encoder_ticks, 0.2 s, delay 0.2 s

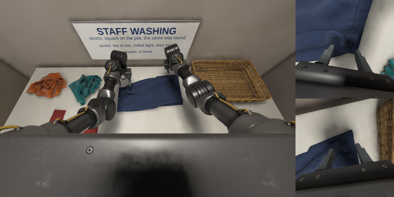R joints 45 -3 -25 47 6 -87 14, 683 -190 94, 14 -25 -96, -2 -97 24, 60. L joints 34 -8 -2 65 -12 -111 19, 570 162 86, -20 0 -98, -1 100 0, 60. Torso joints 881. Base. Head 0 63. Camera 113 0 756, 45 0 -89, 0 -100 0
2562,2019,1761,2586,2120,1053,2211,60,2434,1959,2026,2783,1915,790,2259,60,881,0,0,2048,2048,2764

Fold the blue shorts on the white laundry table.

2571,2009,1763,2539,2118,1081,2213,60,2435,1960,2025,2751,1918,807,2259,60,881,0,0,2048,2047,2764
